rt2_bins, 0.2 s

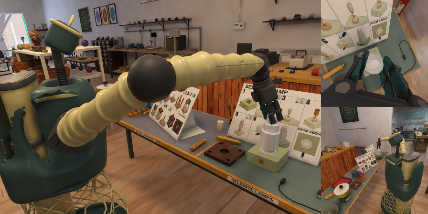R 882 -403 218, 36 -9 -93, -22 -98 1, 39. Base. Camera 253 -1075 593, 22 91 -35, 96 -26 -7

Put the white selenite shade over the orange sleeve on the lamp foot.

0 128 128 128 128 128 128 255 128 128 128
